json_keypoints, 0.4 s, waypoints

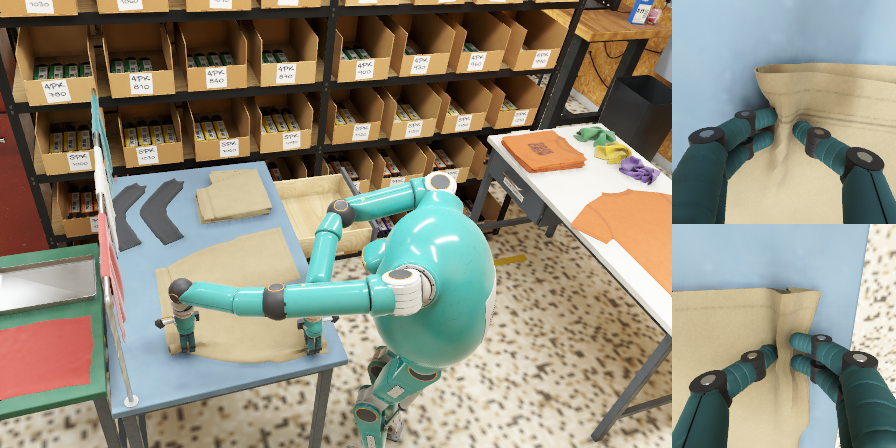R 270 227 818, 0 0 -100, -63 77 0, 11, tips 0 -14 146, 12 13 146, -12 13 147. L 617 372 818, 0 1 -100, 62 -78 -1, 15, tips 0 17 145, 12 -14 146, -12 -17 146. Base. Camera -47 1293 2279, 20 -73 -65, -94 -34 10
{"right": {"points": [269.9, 227.6, 938.2, 279.7, 215.6, 818.2, 260.2, 239.4, 818.1], "thumb": [0.0, -14.4, 146.0], "index": [11.5, 13.4, 146.4], "middle": [-11.5, 13.5, 146.7]}, "left": {"points": [616.9, 371.0, 937.9, 627.8, 358.4, 817.7, 605.9, 386.0, 818.0], "thumb": [0.0, 16.6, 145.1], "index": [11.5, -14.4, 146.5], "middle": [-11.5, -17.0, 146.2]}, "base": [0.0, 0.0, 0.000]}

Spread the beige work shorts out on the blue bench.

{"right": {"points": [271.7, 224.9, 935.4, 279.4, 214.6, 815.4, 263.1, 234.5, 815.4], "thumb": [0.0, -14.4, 145.1], "index": [11.5, 7.1, 146.7], "middle": [-11.5, 11.5, 147.1]}, "left": {"points": [618.7, 369.2, 934.9, 625.9, 361.4, 814.8, 611.1, 380.0, 815.0], "thumb": [0.0, 10.7, 145.1], "index": [11.5, -7.3, 146.6], "middle": [-11.5, -11.0, 146.2]}, "base": [-0.1, -0.1, 0.000]}
